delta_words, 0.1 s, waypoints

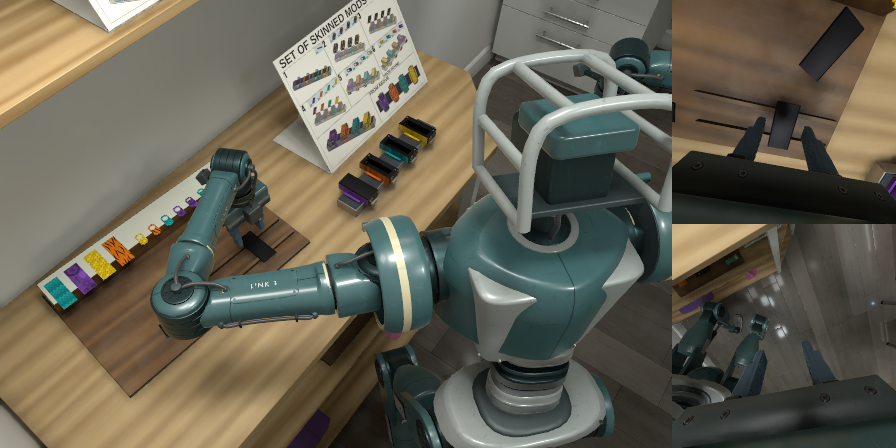R 482 872 834, 0 100 0, 76 0 65, 50. L -217 1016 742, 1 100 0, 69 -1 73, 51. Base. Camera 1876, -2 80 60, 100 3 0

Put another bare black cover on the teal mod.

R right 0 L down 2 tipaway 0 B500500500
